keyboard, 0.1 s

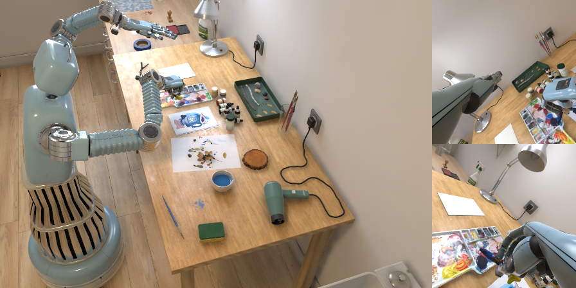R -163 1260 1555, 0 100 -1, 64 1 77, 9, tips 16 74 126, 25 100 127, 6 99 127, -10 65 57, -22 62 51. L -276 1055 1642, 0 100 0, -95 0 -30, 54, tips 57 -140 60, 29 -204 87, 5 -218 92, -20 -206 88, -44 -175 77. Camera 2117, 2 72 70, 100 -3 0

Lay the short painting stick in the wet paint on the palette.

R> a14 f10 w14 q1 x9
